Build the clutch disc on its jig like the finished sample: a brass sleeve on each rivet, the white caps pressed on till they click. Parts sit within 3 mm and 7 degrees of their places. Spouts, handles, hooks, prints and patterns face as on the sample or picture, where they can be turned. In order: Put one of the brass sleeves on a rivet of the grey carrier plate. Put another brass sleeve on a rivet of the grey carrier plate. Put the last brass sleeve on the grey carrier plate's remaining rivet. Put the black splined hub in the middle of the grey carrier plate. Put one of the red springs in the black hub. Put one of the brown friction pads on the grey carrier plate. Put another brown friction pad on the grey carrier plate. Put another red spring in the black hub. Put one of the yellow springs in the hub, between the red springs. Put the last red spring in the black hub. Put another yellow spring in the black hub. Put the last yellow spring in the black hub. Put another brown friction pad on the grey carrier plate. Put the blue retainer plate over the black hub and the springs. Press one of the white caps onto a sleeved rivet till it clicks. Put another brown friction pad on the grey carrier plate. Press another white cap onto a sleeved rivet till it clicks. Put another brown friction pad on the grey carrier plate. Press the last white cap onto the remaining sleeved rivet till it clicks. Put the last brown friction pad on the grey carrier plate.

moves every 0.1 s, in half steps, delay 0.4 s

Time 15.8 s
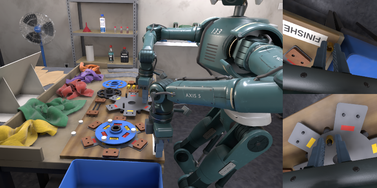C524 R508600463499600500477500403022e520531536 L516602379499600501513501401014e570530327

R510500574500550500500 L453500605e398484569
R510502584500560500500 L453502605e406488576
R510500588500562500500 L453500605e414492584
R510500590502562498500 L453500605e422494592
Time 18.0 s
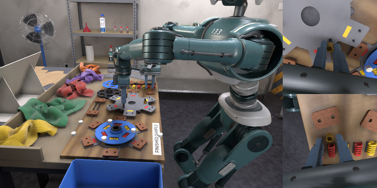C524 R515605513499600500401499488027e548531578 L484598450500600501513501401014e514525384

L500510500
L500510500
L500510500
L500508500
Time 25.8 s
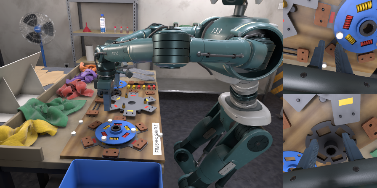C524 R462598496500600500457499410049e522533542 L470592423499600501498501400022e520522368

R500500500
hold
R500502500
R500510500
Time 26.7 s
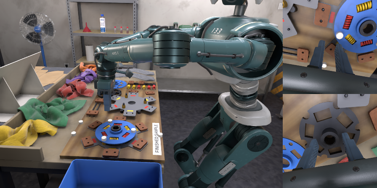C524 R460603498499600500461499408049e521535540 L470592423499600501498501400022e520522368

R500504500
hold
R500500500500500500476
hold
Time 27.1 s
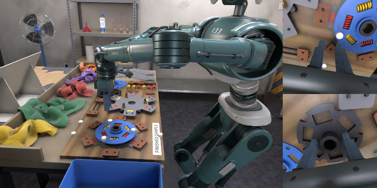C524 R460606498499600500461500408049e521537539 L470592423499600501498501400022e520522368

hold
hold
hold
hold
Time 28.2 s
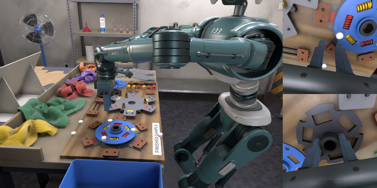C524 R459606498499600500461500408035e521537539 L470593423499600501498501400022e520522368

R504446494500502500500
R525434473500506500500
R549444451500510500500
R568468434500512500500
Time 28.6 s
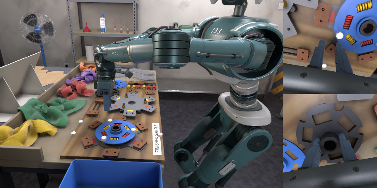C524 R456603499499600500461500408035e520536537 L470593423499600501498501400022e520522368

R578488426500514500500
R582496422500514500500 L500500500500502500500
R582496422500514500500e496490484
R580496422500514500500e493488474
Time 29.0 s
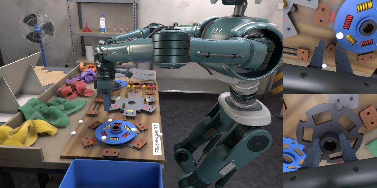C524 R466593490499600500454500411035e521530540 L470592423499600501498501400022e520522368

R574496428500512500500e493494472
R555504447498510498500e493498472
R531508469498506500500
R514504488500502500500
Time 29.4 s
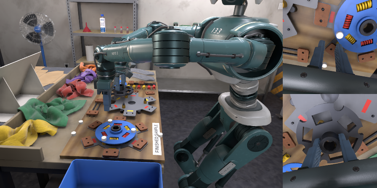C524 R481593474499600501446500416035e520528537 L470592423499600501497501400022e520522368

hold
hold
hold
hold
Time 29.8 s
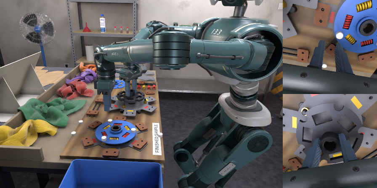C524 R492595464499600500441499419035e519528533 L470593423499600501497501400022e520523368

R500498502
R500502502500502500500
R500504500
R500504500
R502506500
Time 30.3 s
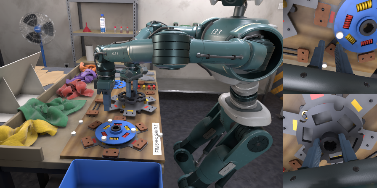C524 R492595464499600500441500419035e519528533 L470592423499600501497501400022e520523368

R502506500
R502506500
R500506500
R500506500
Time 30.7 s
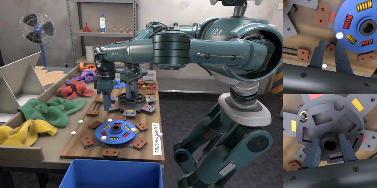C524 R492598464499600500440500420035e519530533 L470593423499600501497501400022e520523368

R500504500
R500504500
R500504500
R502506500
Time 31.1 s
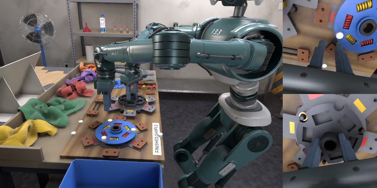C524 R492600464499600500440500420035e519531533 L470593423499600501497501400022e520523368

hold
R500498500
hold
hold
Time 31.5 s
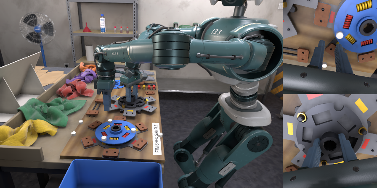C524 R492602464499600500440500420035e519532532 L470593423499600501497501400022e520523368

R502502500500500500510
R502502500500500500508
R502502500
hold
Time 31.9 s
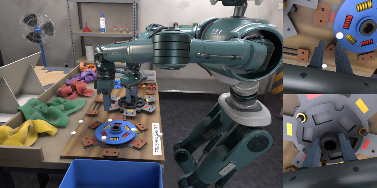C524 R492602464499600500440500420036e519532532 L470592423499600501497501400022e520523368

hold
hold
R500476500
R500456500
R500462502
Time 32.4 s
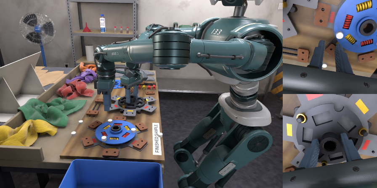C524 R492602464499600500440500420043e519532532 L470592423499600501497501400022e520523368

R504482510500504500500
R517492536500518500500
R532498565500532500477
R542500589500542500500
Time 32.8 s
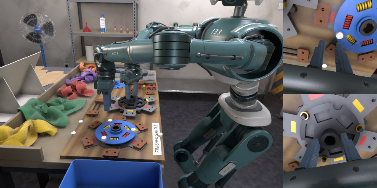C524 R492596464499600500440499420043e519529533 L470592423499600501497501400022e520523368

R551500603500548498500
R553500607500550498500
R555500609500552500500
R555500609500552500500e576494596
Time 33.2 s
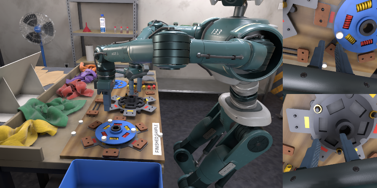C524 R498595477499600500424499435031e524527547 L470592423499600501497501400022e520523368

R553500607502552498500e584494590
R553502605502550498500e594502584
R548510599500546498500e600510576
R534536571500534500500
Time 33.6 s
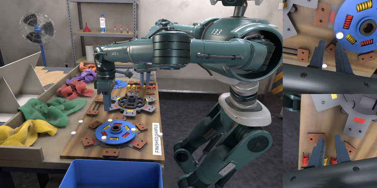C524 R512595504498600500404498474020e539527570 L470592423499600501497501400022e520523368

R523560543502522500500
R510544518
hold
R498500500500500500500
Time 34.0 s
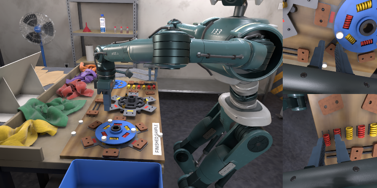C524 R521601522499600500400499504020e559529585 L470592423499600501497501400022e520523368

R498500500
R500502500
R502508500
R502516500
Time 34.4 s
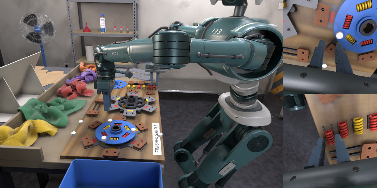C524 R522604524499600500400499507020e560531586 L470592423499600501497501400022e520523368

R500516500
R500512500
R500506500
hold
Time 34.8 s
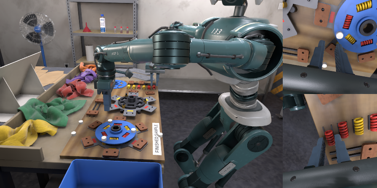C524 R522607524499600500400499507020e560532586 L470592423499600501497501400022e520523368

R500500500500500500479
hold
hold
hold
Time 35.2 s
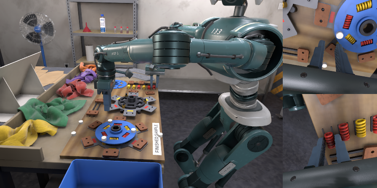C524 R522608524499600500400499507020e560532586 L470592423499600501497501400022e520523368

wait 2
R500474498500498500500
R496452494500494500500
R483456476500478500500
R473474457500460500500e451482471
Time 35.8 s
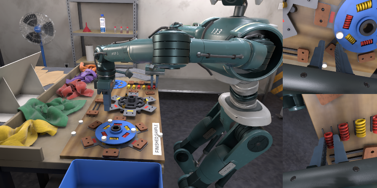C524 R522608524499600500400499507015e560532586 L470592423499600501497501400022e520523368

R463488441500444500500
R456496431500434500500
R456500427500432500500
R456500427500432500500
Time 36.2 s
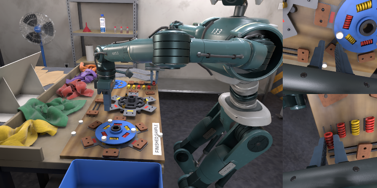C524 R520600520499600500400499494015e555529583 L470592423499600501497501400022e520523368

R456500429498432500500
R454500429498432500500e446494431
R454500427500432500500e450498431
R456500427500432502500e456504431
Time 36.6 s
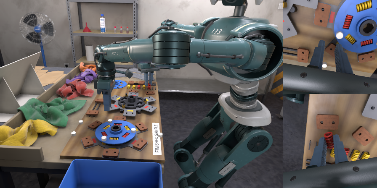C524 R509599503499600501419500442015e539528570 L470592423499600501497501400022e520523368

R456500429500432502500e462504431
R458502435500436502500e468504433
R469504453500454500500
R481508472498472500500
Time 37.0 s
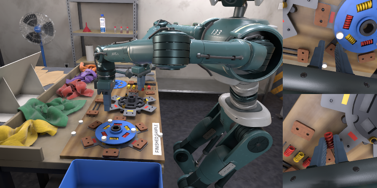C524 R500599489500600500453500412015e527528554 L470592423499600501497501400022e520522368

R494506488
R498502496500496500500
R500500500
hold
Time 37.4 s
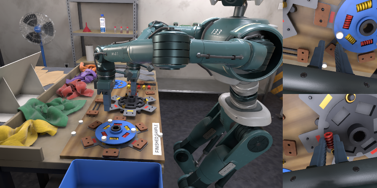C524 R492600476500600500492500400015e522530543 L470593423499600501497501400022e520523368

hold
hold
hold
R500502500
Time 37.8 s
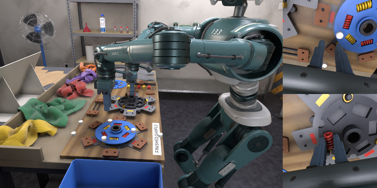C524 R492600476500600500496500400015e522530543 L470592423499600501497501400022e520523368

R500506502500502500500
R500510502
R500510500
R500510500
R500506500
hold
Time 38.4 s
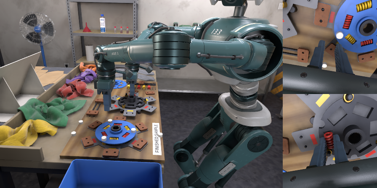C524 R492601476500600500495500400015e522531543 L470592423499600501497501400022e520523368

hold
R500500498500500500510
R500500500500500500505
R500500500
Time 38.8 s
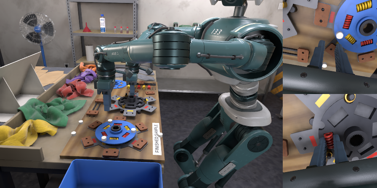C524 R492603476500600500495500400015e522531543 L470592423499600501497501400022e520523368

hold
hold
hold
R500478500 L490500508500500500522
R500458500 L478500519
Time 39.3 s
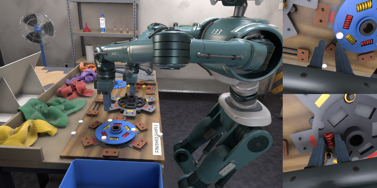C524 R492603476500600500495500400020e522531542 L470592423499600501497501400022e520523368

R500466502 L457506537
R500486508500502500500 L439518554
R499496532500512500500 L431540560
R499498558500522500524 L433556558
R500500580500530500500 L451550543
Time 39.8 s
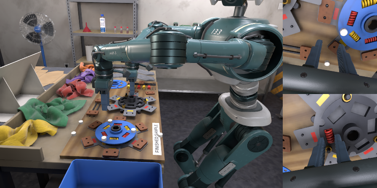C524 R492596476500600500495500400020e522528543 L463593429499600501497501400044e517524375

R498500590500534500500 L471534525
R498502590500536500500 L486516510
R500508586500534500500
R502534562500524500500
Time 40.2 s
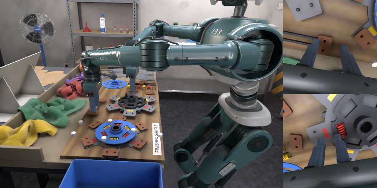C524 R492596490499600500476500403033e527528553 L451604440500600501497501400044e512534396

R501558538502514500500e512520518
R498544516e502512502
R498514504500502500500e500502500
hold
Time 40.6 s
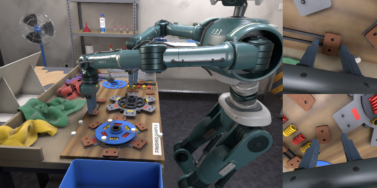C524 R492601506499600500456499410044e535529566 L450605441499600501497501400044e512536400

hold
R502510498 L500508498
R502518498 L500516496500498500500
R500518500 L498516496
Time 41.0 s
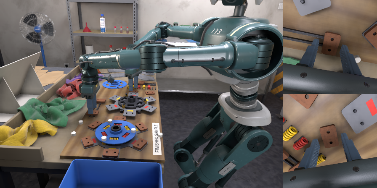C524 R492605508499600500454500411044e535531566 L450605441499600501497501400044e512535400

R500516500 L500512500
hold
L500502500
R500498500500500500476 L500500500500500500476
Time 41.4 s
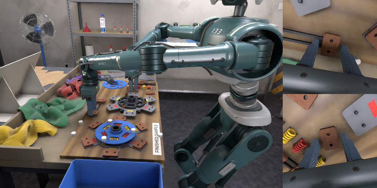C524 R492608507499600500454499411044e535532566 L450607440499600501498501400044e512537400

R500500500 L500500500
hold
hold
hold
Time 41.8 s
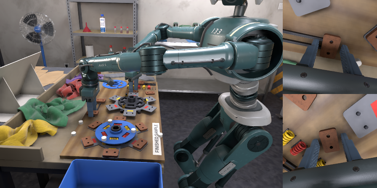C524 R492609507499600500454500411041e535533565 L450608440499600501498501400039e512537400

hold
R504476494500504500500
R510454486500508500500
R529458461500522500500
R548476437500536500500
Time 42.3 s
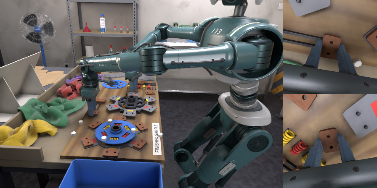C524 R492609507499600500454500411031e535533566 L450608440499600501498501400031e512537400

R558490423500542500500
R562498418500546500500
R564500418500548500500e469496451
R560500422500546498500
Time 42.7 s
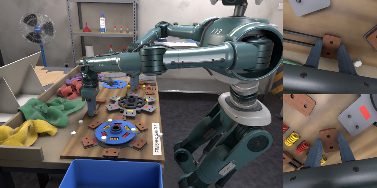C524 R498601499499600500440499420031e533530563 L450608440499600501498501400031e512537400

R543504445500532498500
R527508467498520500500
R512506486
hold
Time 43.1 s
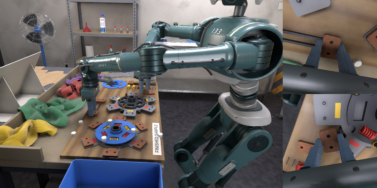C524 R510601483499600500419499442031e526530552 L450608440499600501498501400031e512537400

hold
hold
R500502500
R502504498
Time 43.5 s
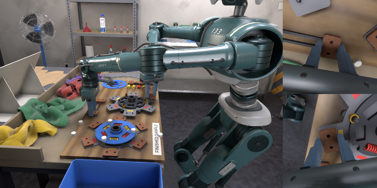C524 R515602476499600500412499453031e525531549 L450608440499600501498501400031e512537400

R502506498
R500508500
R500508500498500500500
R500510500
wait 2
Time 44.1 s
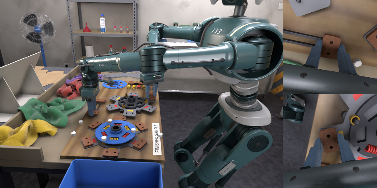C524 R515603476499600500412499453031e525532549 L450608440499600501498501400031e512537400

R500500500
hold
hold
hold
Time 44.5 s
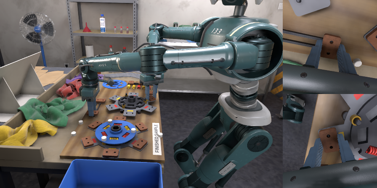C524 R515605476499600499412499453031e525532549 L450608440499600501498501400031e512537400

hold
hold
R500500500500500500510
R500500498500500500508
hold
R500500500
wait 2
R500486502 L514478500
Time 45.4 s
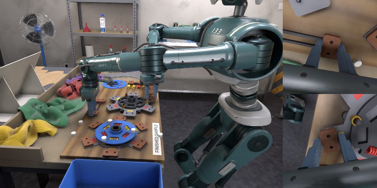C524 R515605476499600499412499453039e525532549 L450608440499600501498501400031e512537400

R500476508500502500500 L532460497
R501482534500512500500 L560466494
R500492562500522500482 L588486496
R496498584500530500500e523498537 L602496495e518474424
R496500596502534500500e554494579 L608500493e518478436
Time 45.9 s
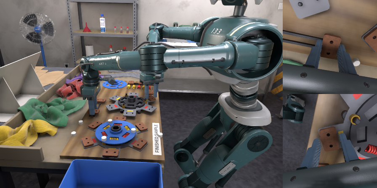C524 R515602477499600499412499453039e525531550 L453604440499600500498500400031e512534395

R499500600500536500500 L604500493e519484446
R499500600500536500500 L598502496e517486458
R496500598500534500500 L570504496
R498502594502532500500 L542508497
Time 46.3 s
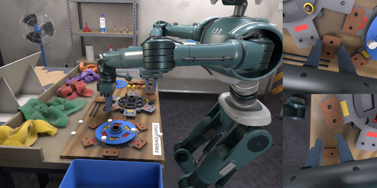C524 R515601494499600500404499473020e534529565 L474602438498600501498500400031e516528378

R498514568502524500500 L518506500
R499522538502514498500
R498516516
R498506504500502500500
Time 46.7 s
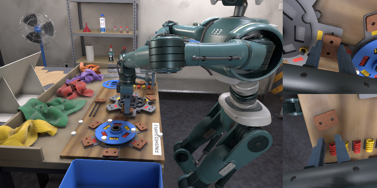C524 R515602518498600500400498502021e551530580 L491603437499600500498500400031e518527371

hold
hold
hold
L500502500
